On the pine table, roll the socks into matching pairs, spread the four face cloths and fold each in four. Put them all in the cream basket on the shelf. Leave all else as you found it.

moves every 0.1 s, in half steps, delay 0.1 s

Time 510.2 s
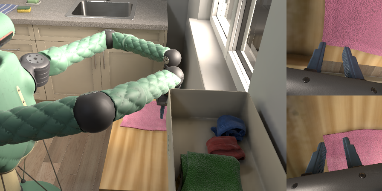C534 R529710514493600500400493495033e462623410 L533717571493600500401493509033e448675659

R517536525500506500500 L506510499502498500500
R509532513 L511514498502496500500
R503528505 L511516498
R500524502 L508514500500496498500
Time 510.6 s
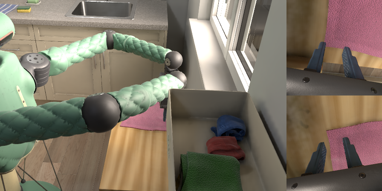C534 R533718518493600500400493499033e465629418 L534719571492600501401492507033e449676658

R498518501 L506510499
R498508500
hold
hold
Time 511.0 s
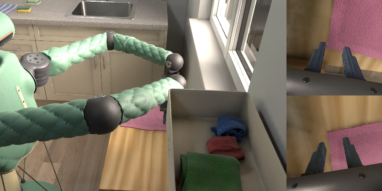C534 R533722519493600500400493498033e466631419 L536722571493600501400493506033e449677658

hold
hold
hold
R498494501
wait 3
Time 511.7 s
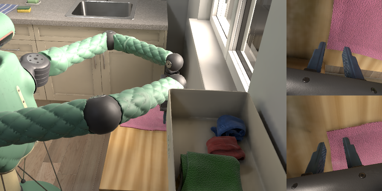C534 R533722519493600500400493498033e466631419 L536722571493600501400493506033e449677658

R498512501502502500500 L498512500
R497526503 L498526500
R497534503500502500500 L498534500
R498530501 L498530500
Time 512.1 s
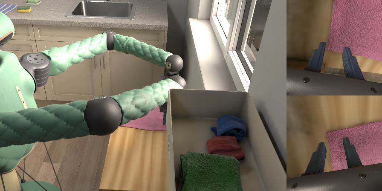C534 R533725520493600501400493499033e466633419 L536725571493600501400493506033e449678658

R498524500 L498520500
R498514500 L497510497
R498506500 L497504497
R496502499500502500489 L496502499500500500489
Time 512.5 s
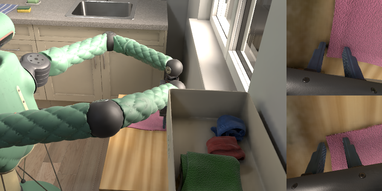C534 R533730520493600500400493500033e467636420 L536730571493600501400493506033e449679658

R492500498 L494500501
R488498499500500500478 L490498500500500500481
R488498499 L488498499
R488498499500500498495 L488500499500500500495
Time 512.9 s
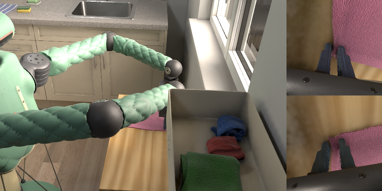C534 R532731520492600500400492501011e467636420 L535731571493600501400493506010e448679658

R486498499500500500495 L485500501500500500495
R486500499500500500500 L485500501
R488500499 L488500499
L490500498
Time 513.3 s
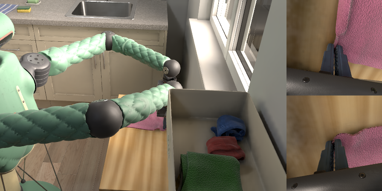C534 R530731520493600500400493500005e467635419 L533731571493600501400493506004e447678660

R494500499
L496500499
hold
hold
R492484498 L492486500
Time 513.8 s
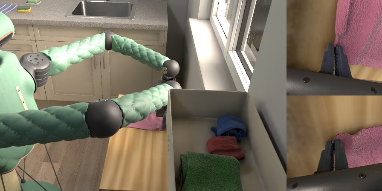C534 R529731520493600500400493500005e467635419 L532731571493600501400493506004e446678660

R488470499 L487470501
R484456500 L484458500
R482452500500498500500 L480452499
R477448501 L473450502e495484505
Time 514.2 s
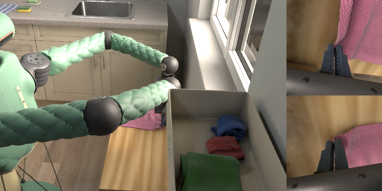C534 R527725520493600500400493500005e466632418 L530725571493600501400493506004e445677661

R473450502500498500500 L470450503
R467450502500498500500 L464450504
R462452503500498500500 L458454502
R458458502500498500500 L454458503
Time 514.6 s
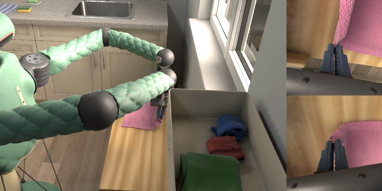C534 R521715521493600500400493499005e463625416 L523716572493600501400493506004e442674663

R454464503500496500500 L450464502
R450472504 L444472503
R448482504500498500500 L443482505
R448490504500496500500 L441490504
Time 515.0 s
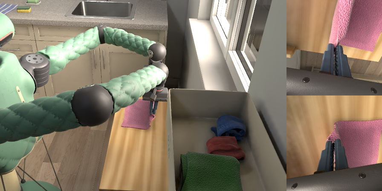C534 R511709522493600500400493497005e461619413 L513709573493600501400493506004e436671666

R448500504 L441500504500502502500
R450510504502496500500 L444510503
R454516503 L450516504
R471512501 L468510503500500500500
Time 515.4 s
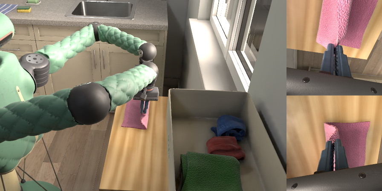C534 R500710523493600501400493494005e459616410 L500711574493600501401493507004e426669671

L485502501
hold
hold
hold
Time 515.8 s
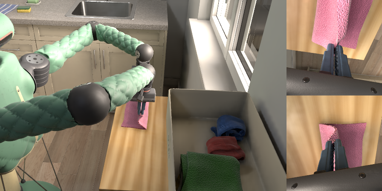C534 R499711523493600501400493494005e459616410 L499712574493600501401493507004e425668672

hold
R490502500 L490502500
R484508500 L484508500
R480514499 L477512501
R477518501 L473516502
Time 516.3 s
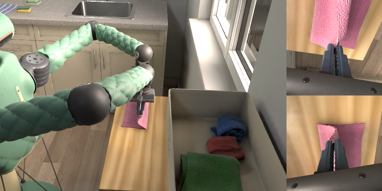C534 R497712523493600501400493494005e459616410 L497713574493600501401493507004e423668672

R473528502 L468528503
R469540501 L465538502
R471544499 L467542502
R475542500 L473540502
